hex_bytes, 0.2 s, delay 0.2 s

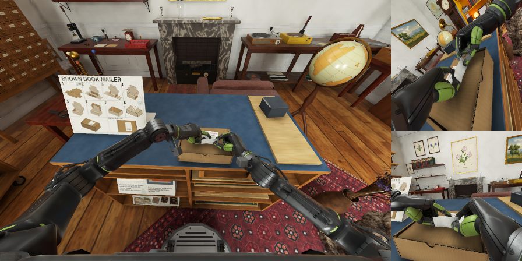R 90 454 354, -70 57 43, 19 -43 88, 0, tips 17 42 124, 16 54 125, 7 45 63, -10 43 56, -22 42 51. L 7 485 374, 24 96 15, -82 28 -51, 0, tips 33 -78 95, 28 -109 121, 5 -40 64, -10 -38 59, -22 -37 55. Base. Head 0 47. Camera 1391, 0 73 68, 100 0 0

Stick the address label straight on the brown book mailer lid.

8047F9806800800800F2C7FC7898017F18607FF8018018148047FA8147FB80180C800800800800800800FFF800800800800800800800800800800800800800800800800800800800800
